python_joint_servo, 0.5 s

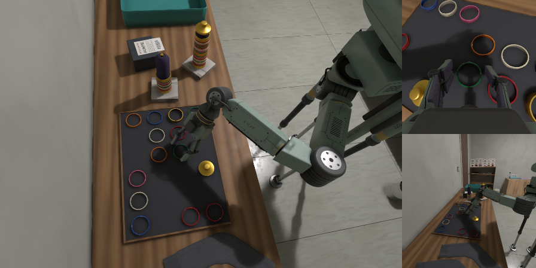R joints -57 99 89 112 121 86 101, 819 86 38, 55 33 -76, 40 -91 -11, 68. Torso joints 560. Base. Camera 881 383 841, -17 -39 -91, -98 20 9
arm.servo_j([-0.997, 1.728, 1.549, 1.961, 2.120, 1.499, 1.763])
arm.gripper.move(0.068)
torso.move(0.560)
base.move(0.000, 0.000, 0.000)

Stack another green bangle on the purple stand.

arm.servo_j([-0.999, 1.719, 1.564, 1.968, 2.135, 1.492, 1.752])
arm.gripper.move(0.057)
